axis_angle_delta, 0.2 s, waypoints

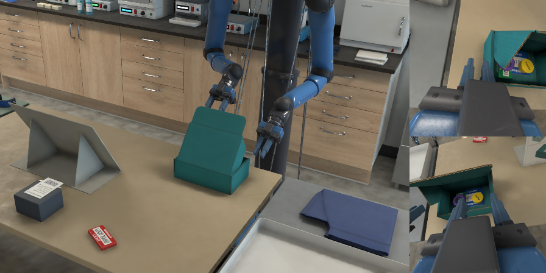R 395 -57 225, 86 7 -51, 7 -100 -2, 52. L 439 189 130, 78 -3 -63, 3 -100 8, 18. Base. Camera 1919 873 1007, -75 -48 -45, -55 84 3

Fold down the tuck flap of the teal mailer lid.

right position: -0.7 1.0 2.3; rotation: -0.13 0.98 0.14 3.6
left position: 1.9 0.4 -0.1; rotation: -0.49 0.57 -0.66 6.8
base: 0.0 0.0 0.0
